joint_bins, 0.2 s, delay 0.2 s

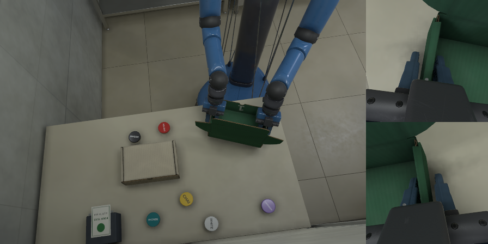R joints -18 -4 102 -10 -68 20, 513 -115 40, 53 0 -85, -1 -100 0, 26. L joints -18 -4 102 -10 -67 18, 515 115 40, 53 0 -85, -1 -100 0, 26. Torso joints 724. Base. Camera 975 -57 1159, -37 -15 -92, -24 97 -7

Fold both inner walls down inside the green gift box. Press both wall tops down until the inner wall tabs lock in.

127 128 122 126 134 132 34 129 129 121 129 135 126 34 128 128 128 128
